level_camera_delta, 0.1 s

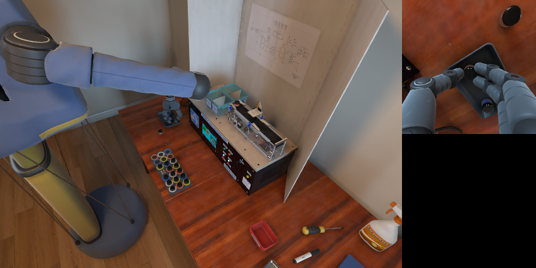R -190 1044 1184, 0 100 1, -99 0 13, 19, tips 0 -21 176, 15 20 178, -15 20 178. Base. Camera 1077, 0 71 71, 100 -1 0

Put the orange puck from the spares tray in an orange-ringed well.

R500489500500500500484t500508497i500494498m500494498 B500500500
